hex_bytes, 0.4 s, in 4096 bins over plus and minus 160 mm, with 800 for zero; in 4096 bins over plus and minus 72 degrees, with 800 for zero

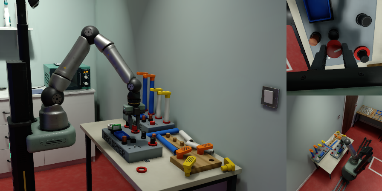R -40 511 1499, 0 100 1, 91 -1 41, 30. Base. Camera 662, 0 22 98, 100 -2 0

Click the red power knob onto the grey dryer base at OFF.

51371D9AD7FE7F89C7D23800800800
